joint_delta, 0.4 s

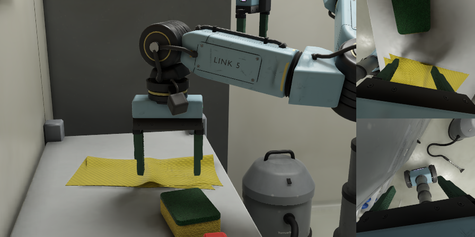R joints 88 13 -78 105 -89 102 -87, 356 12 1133, 0 0 -100, 0 -100 0, 110. L joints -50 53 59 109 69 -100 112, 176 610 998, -1 1 -100, 81 58 0, 84. Torso joints 390. Camera -294 1190 1314, 59 -76 -29, -79 -61 -1

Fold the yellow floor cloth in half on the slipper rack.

L500510468472494537412500
